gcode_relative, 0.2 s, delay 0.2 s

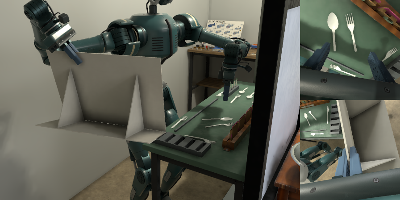R 259 -557 392, 37 46 -81, 48 -84 -26, 3. L 434 81 154, -5 -5 -100, 57 -82 1, 78. Base. Camera 1196 -1065 623, -70 62 -34, 67 74 -1

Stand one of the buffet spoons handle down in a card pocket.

T1 G91 G1 X0.0 Y0.0 Z0.0 A0.0 B0.0 C0.0 S0.0
T2 G91 G1 X-13.4 Y13.7 Z-35.3 A-3.7 B5.6 C3.7 S32.3
